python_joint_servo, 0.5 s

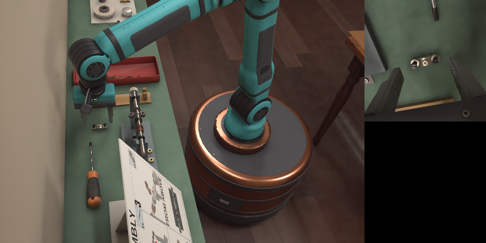R joints -10 7 99 0 73 110, 709 118 887, 0 0 -100, 98 -18 0, 62. Camera 783 827 1684, -29 -59 -75, -93 36 8
arm.servo_j([-0.180, 0.120, 1.736, 0.003, 1.278, 1.928])
arm.gripper.move(0.062)

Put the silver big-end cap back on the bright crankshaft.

arm.servo_j([-0.179, 0.132, 1.785, 0.003, 1.218, 1.928])
